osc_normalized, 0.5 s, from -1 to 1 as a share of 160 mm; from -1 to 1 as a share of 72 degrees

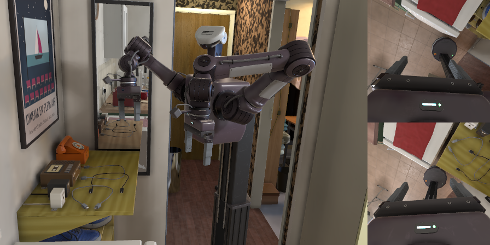R 429 1 418, 2 17 -99, 21 -97 -16, 110. L 318 358 375, 0 0 -100, 0 -100 0, 110. Base. Camera 797 1174 732, -45 -86 -26, -89 45 5

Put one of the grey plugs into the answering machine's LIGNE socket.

[0.383, -0.131, -0.461, 0.121, -0.091, 0.075, -1.00, 0.000, 0.000, 0.000, 0.000, 0.000, 0.000, -1.00, 0.000, 0.000, 0.000]
